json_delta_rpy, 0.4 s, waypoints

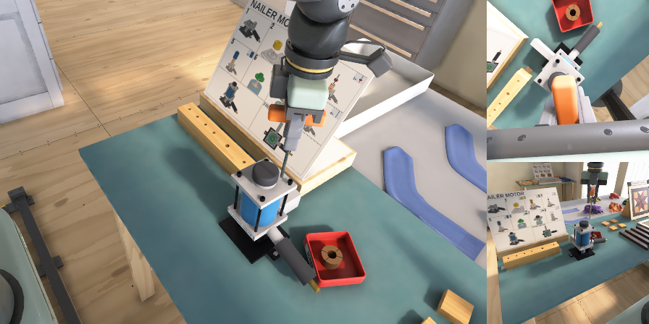R 537 -89 1127, 0 0 -100, -67 -74 0, 19. Camera 200 -342 1474, 49 51 -71, 78 -62 9

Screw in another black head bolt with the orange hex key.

{"arm": {"position": {"x": 14.5, "y": -0.4, "z": -0.1}, "rotation": {"roll": 0.1, "pitch": 0.0, "yaw": 51.8}, "grip": 0.00}}
